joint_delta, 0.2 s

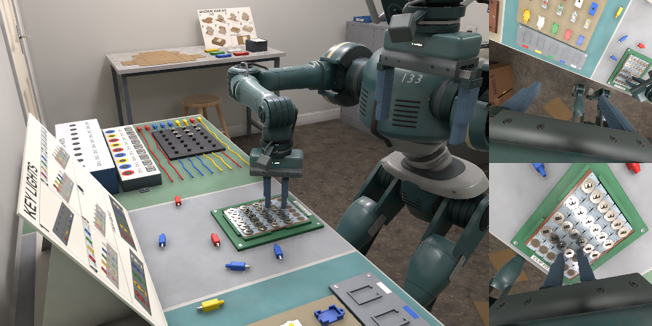R joints 92 14 -90 89 -89 91 25, 456 -3 31, 1 0 -100, 76 -65 1, 24. L joints 144 44 -122 75 -56 108 -154, 456 323 307, 0 0 -100, 0 -100 0, 110. Torso joints 249. Base. Camera 950 663 501, -48 -77 -41, -84 54 -3

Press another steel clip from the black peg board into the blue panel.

R502500501499502502500500 B500500500
